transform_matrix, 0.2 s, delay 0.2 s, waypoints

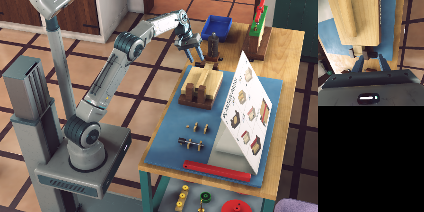R 368 604 90, 40 -1 -91, -91 2 -40, 43. Base. Camera 815 -1170 1398, -26 71 -66, 95 31 -4
matrix: -0.017 -0.915 0.404 0.368 -1.000 0.015 -0.007 0.604 0.000 -0.404 -0.915 0.090; gripper: 0.043
base: 0.000 0.000 0.000

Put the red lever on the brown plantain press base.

matrix: -0.014 -0.919 0.393 0.362 -1.000 0.014 -0.001 0.589 -0.004 -0.393 -0.920 0.100; gripper: 0.058
base: 0.000 0.000 0.002
